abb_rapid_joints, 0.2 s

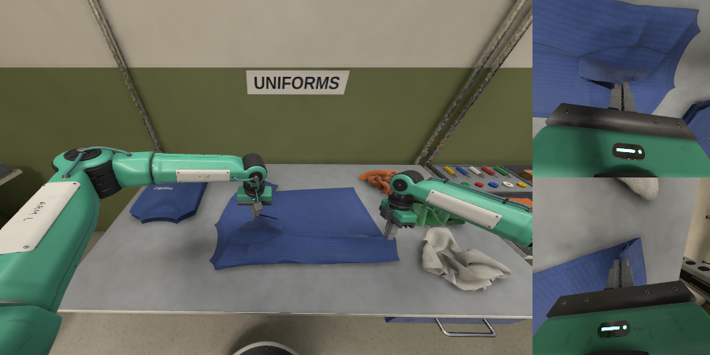R joints 69 67 -83 97 89 -94 -60, 497 -445 862, -31 0 -95, -95 0 31, 3. L joints 90 23 -100 100 -92 80 -103, 552 38 913, 0 1 -100, 0 100 1, 2. Torso joints 635. Base. Head 0 40. Camera 141 -2 1435, 76 0 -64, 0 -100 0
T_ROB_R: MoveAbsJ [69.4,67.1,-83.0,97.1,89.5,-94.4,-60.1], vmax, fine, tool0;
T_ROB_R: g_MoveTo 3.1;
T_ROB_L: MoveAbsJ [89.6,23.0,-100.1,99.6,-92.2,80.3,-103.2], vmax, fine, tool0;
T_ROB_L: g_MoveTo 2.0;
Set_torso [634.6];
Set_base [0.0,0.0,0.0];
Set_head [0.0,39.9];

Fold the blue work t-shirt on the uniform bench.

T_ROB_R: MoveAbsJ [69.5,69.6,-82.4,100.8,89.0,-93.2,-59.0], vmax, fine, tool0;
T_ROB_R: g_MoveTo 1.9;
T_ROB_L: MoveAbsJ [91.1,24.0,-99.0,104.0,-91.0,81.8,-100.0], vmax, fine, tool0;
T_ROB_L: g_MoveTo 0.0;
Set_base [0.1,0.0,0.0];
